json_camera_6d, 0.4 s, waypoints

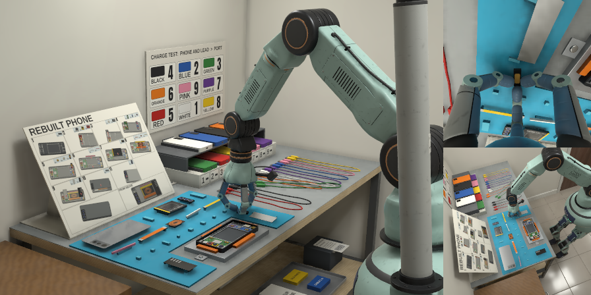R 49 179 1671, -2 96 26, -73 17 -67, 11, tips 0 -14 133, 12 8 133, -10 6 132. Base. Camera 614, 1 -96 -26
{"arm": {"position": [0.049, 0.179, 1.671], "rotation": [0.688, 0.205, -0.696, -0.725, 0.169, -0.667], "gripper": 0.011, "thumb": [0.000, -0.014, 0.133], "index": [0.012, 0.008, 0.133], "middle": [-0.010, 0.006, 0.132]}, "base": [0.000, 0.000, 0.000]}

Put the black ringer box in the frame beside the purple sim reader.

{"arm": {"position": [0.048, 0.161, 1.660], "rotation": [0.665, 0.226, -0.712, -0.746, 0.176, -0.642], "gripper": 0.000, "thumb": [0.000, -0.012, 0.132], "index": [0.009, 0.005, 0.131], "middle": [-0.009, 0.005, 0.131]}, "base": [0.000, 0.000, 0.000]}
